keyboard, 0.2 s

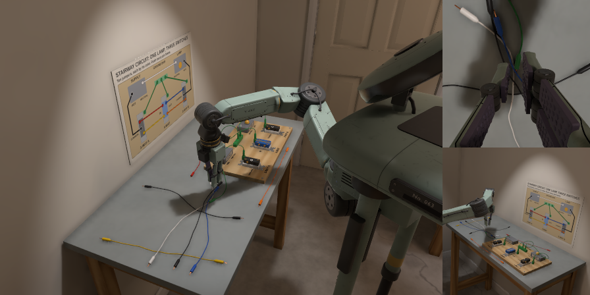R -44 727 946, 3 100 4, 76 0 -65, 14. Base. Camera 823, -1 54 84, 100 2 0

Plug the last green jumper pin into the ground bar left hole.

> a9 f11 s12 k1 e7 j1
